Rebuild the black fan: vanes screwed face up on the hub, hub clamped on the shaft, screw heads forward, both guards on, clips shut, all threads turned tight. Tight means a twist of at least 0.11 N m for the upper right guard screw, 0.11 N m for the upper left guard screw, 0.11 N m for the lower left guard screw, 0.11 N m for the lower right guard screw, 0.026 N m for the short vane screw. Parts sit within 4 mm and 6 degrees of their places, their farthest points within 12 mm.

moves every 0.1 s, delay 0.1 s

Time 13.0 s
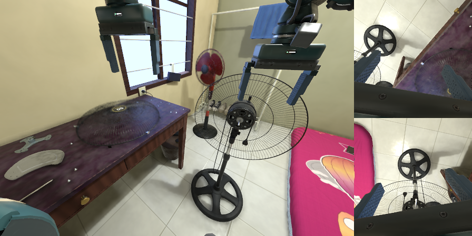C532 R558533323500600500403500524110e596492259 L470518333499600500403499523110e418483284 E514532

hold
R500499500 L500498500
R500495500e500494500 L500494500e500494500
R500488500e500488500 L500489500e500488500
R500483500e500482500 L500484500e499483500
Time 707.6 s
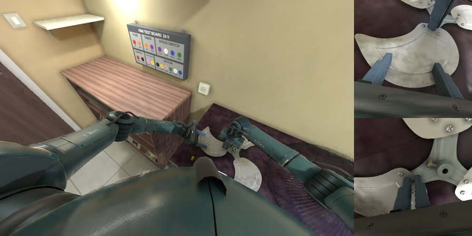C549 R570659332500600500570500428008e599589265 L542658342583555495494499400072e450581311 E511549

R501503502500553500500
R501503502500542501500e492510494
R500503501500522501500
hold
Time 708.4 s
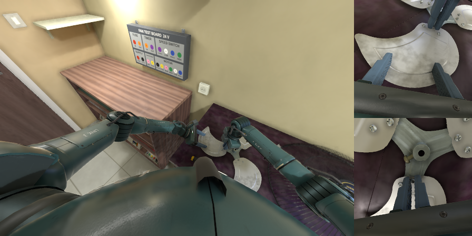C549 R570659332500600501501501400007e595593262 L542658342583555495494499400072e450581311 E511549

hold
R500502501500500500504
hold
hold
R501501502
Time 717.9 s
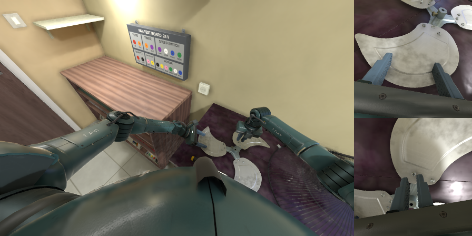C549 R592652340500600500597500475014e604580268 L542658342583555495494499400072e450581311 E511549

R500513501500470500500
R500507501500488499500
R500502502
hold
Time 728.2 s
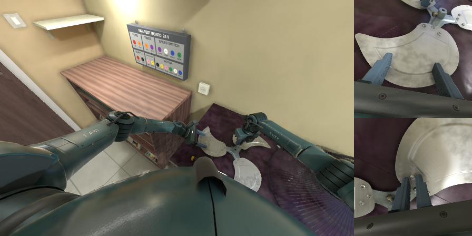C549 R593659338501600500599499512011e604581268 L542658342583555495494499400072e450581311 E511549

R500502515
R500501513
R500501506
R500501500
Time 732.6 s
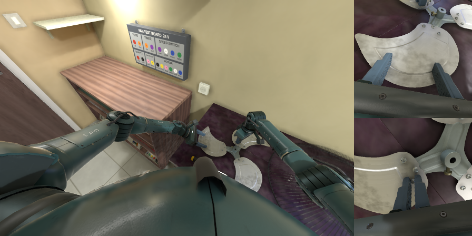C549 R592659341501600500413501450008e595589268 L542658342583555495494499400072e450581311 E511549

R500502502499500500500
R500502502499500500503
hold
hold
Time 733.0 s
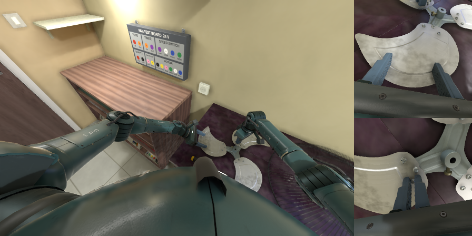C549 R592659341501600499413501450011e595589268 L542658342583555495494499400072e450581311 E511549

hold
R501498502
R501495502501500500500
R501494502
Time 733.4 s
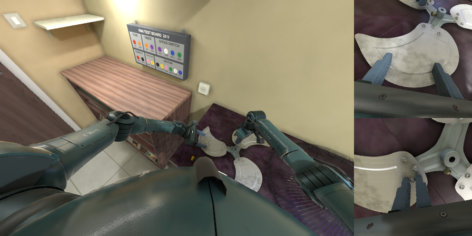C549 R592658341501600499413501450011e595588268 L542658342583555495494499400072e450581311 E511549

R501496501500496500504
R501498501499477500500
R502500500499456500500
R503501498500444500500
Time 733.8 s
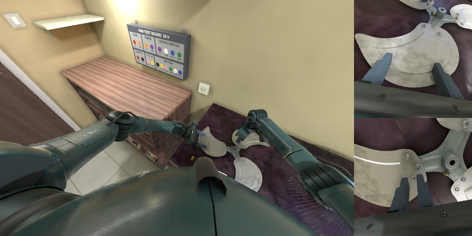C549 R592656341501600500426501432015e597588268 L542658342583555495494499400072e450581311 E511549

R504502496500442500500
R505502494499442500500
R506501494499442500500
R507501493499442500500
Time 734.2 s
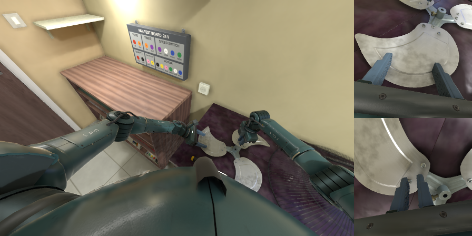C549 R594656338501600500502500400015e602585266 L542658342583555495494499400072e450581311 E511549

R507502492499442500500
R507502492499442500500
R506502493500443500500
R505502494500442500500
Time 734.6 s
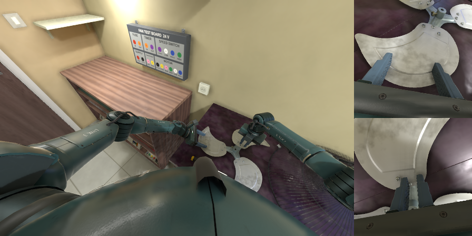C549 R597656335502600500576499435015e607582264 L542658342583555495494499400072e450581311 E511549

R504502496499442500500
R504502497499442500500
R503501499499442500500
R502501500499442500500
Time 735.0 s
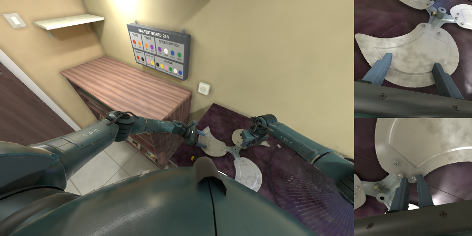C549 R598656332501600500599499514015e610578263 L542658342583555495494499400072e450581311 E511549

R501502501499442500500
R500502502499442500500
R500502501499446500500
R500502501500465501500
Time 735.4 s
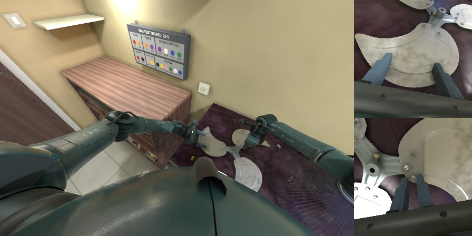C549 R598656332502600500556499583015e612576264 L542658342583555495494499400072e450581311 E511549

R501502501500487501500
hold
hold
hold
R500502502499500500500
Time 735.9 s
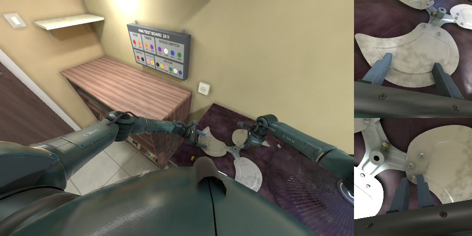C549 R599656332501600500537499593015e612575264 L542658342583555495494499400072e450581311 E511549

R500503504
R500504504
R500506503
R501507501
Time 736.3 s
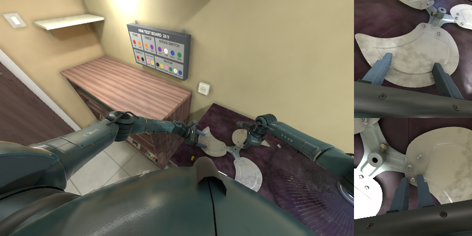C549 R598656333501600500537500593015e611575265 L542658342583555495494499400072e450581311 E511549

R501507501
R501506501
R500506501
R501507501
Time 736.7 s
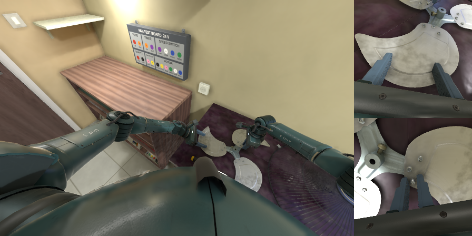C549 R598658333501600500537500593015e610576265 L542658342583555495494499400072e450581311 E511549

R501507501
R500501501
hold
hold
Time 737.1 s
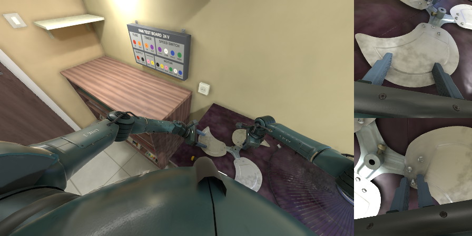C549 R598659333501600500537500593015e610576265 L542658342583555495494499400072e450581311 E511549

hold
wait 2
R498501503499500500496
R495501504
R495501503500500500500
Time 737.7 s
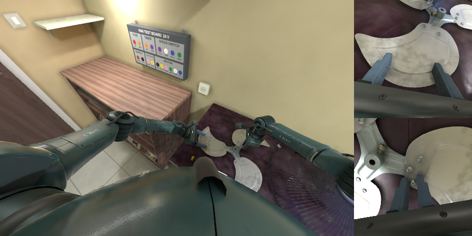C549 R598659333501600499537500593013e610576265 L542658342583555495494499400072e450581311 E511549

R499501499
R507502496
R512502496
R511502500
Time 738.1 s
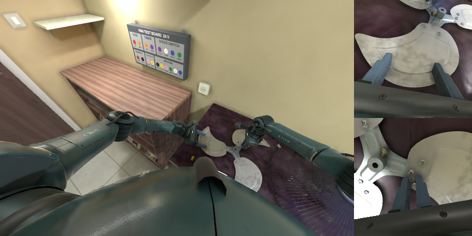C549 R597658333501600500537500593011e610576265 L542658342583555495494499400072e450581311 E511549

R505501505
R495501508
R489501508
R490502504
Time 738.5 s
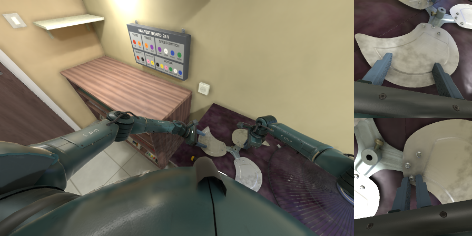C549 R600658333501600499537500593011e610576265 L542658342583555495494499400072e450581311 E511549

R495502499
R505502495
R513502495
R512502499
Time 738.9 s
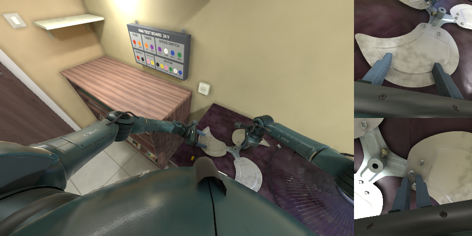C549 R597658333501600500537500593011e610576265 L542658342583555495494499400072e450581311 E511549

R505502504
R495501508
R489501508
R490502504
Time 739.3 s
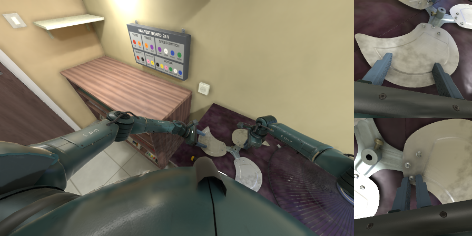C549 R600658333501600499537500593011e610576265 L542658342583555495494499400072e450581311 E511549

R495502499
R505502495
R512502494
R511502499
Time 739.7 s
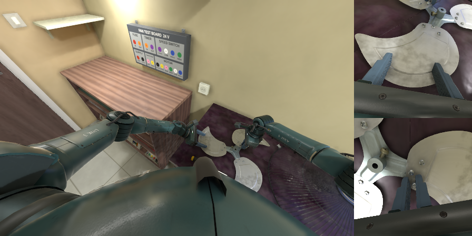C549 R598658333501600500537500593011e610576265 L542658342583555495494499400072e450581311 E511549

R505502504
R496501508
R489501508
R489502504
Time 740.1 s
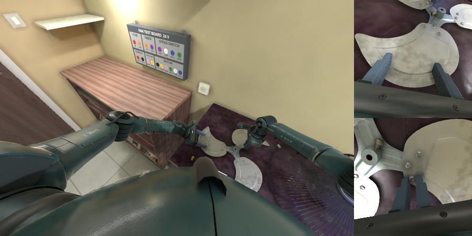C549 R600658333501600499537500593011e610576265 L542658342583555495494499400072e450581311 E511549

R495502499
R506502494
R513502494
R512502499
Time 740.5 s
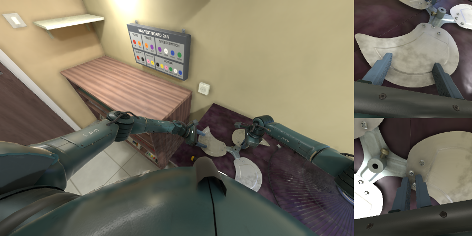C549 R597658333501600500537500593011e610576265 L542658342583555495494499400072e450581311 E511549

R505502505
R495501508
R489501508
R490502505
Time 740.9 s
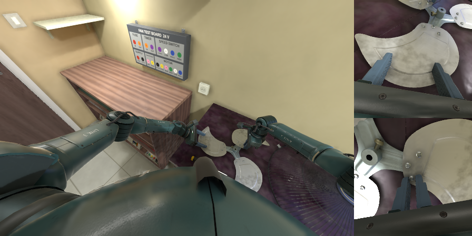C549 R599658333501600499537500593011e610576265 L542658342583555495494499400072e450581311 E511549

R496502501
R503502498
R507502497
R505502499
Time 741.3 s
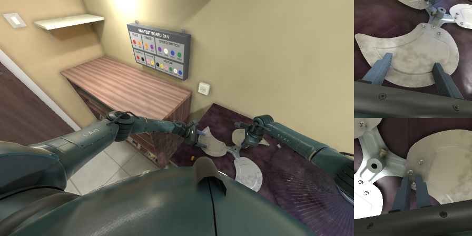C549 R597658334501600500537500593011e610576266 L542658342583555495494499400072e450581311 E511549

hold
hold
R497502503
R494503504
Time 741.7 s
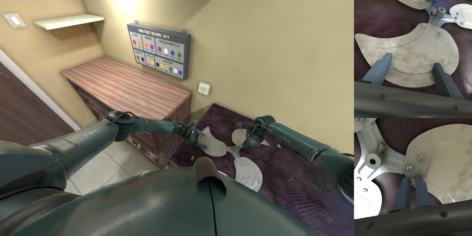C549 R598658333501600500537500593011e610576265 L542658342583555495494499400072e450581311 E511549

R495503503
R499502500
R506502497
R512502496
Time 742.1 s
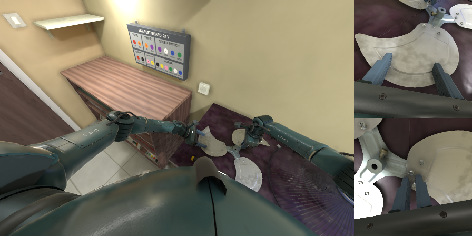C549 R597659333501600500537500593011e610576266 L542658342583555495494499400072e450581311 E511549

R512502499
R506502504
R496502508
R489502508
